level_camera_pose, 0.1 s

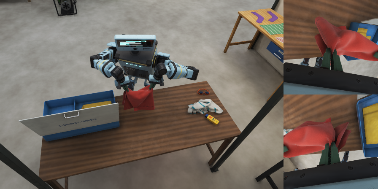R -90 1120 1024, 31 95 3, -94 31 -14, 3. L 107 1120 1052, -30 95 -4, -94 -31 -14, 4. Base. Camera 1488, 2 75 66, 100 -3 0
R478780506531595503406531486003 L527780513470595496406469486004 B500500500

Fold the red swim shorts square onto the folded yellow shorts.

R474777506532595502406532491001 L524776511469595497405469492001
